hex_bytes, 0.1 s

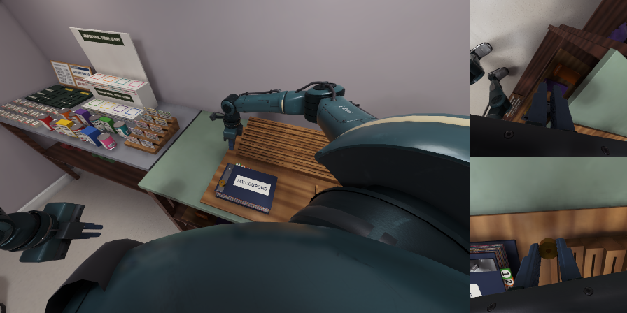R -14 523 528, -1 100 0, 18 0 98, 23. L -378 457 133, 9 96 27, 0 -27 96, 7. Base. Head -35 49. Camera 610, 0 75 66, 100 0 0

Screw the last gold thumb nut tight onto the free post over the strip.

81C6F67AB8047E5616DC1800800800800800800EC2800800800800800
